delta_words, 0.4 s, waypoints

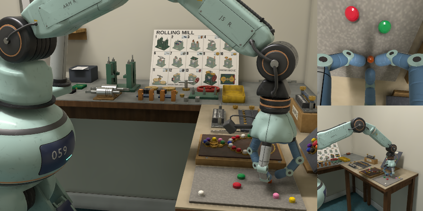R 234 355 743, 0 100 0, 53 0 85, 19, tips 0 -17 132, 15 9 133, -15 9 133. Camera 367, 0 25 97, 100 1 0

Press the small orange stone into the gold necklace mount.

R left 1 down 10 ccw 1 close 19t500508500i492496499m508496499
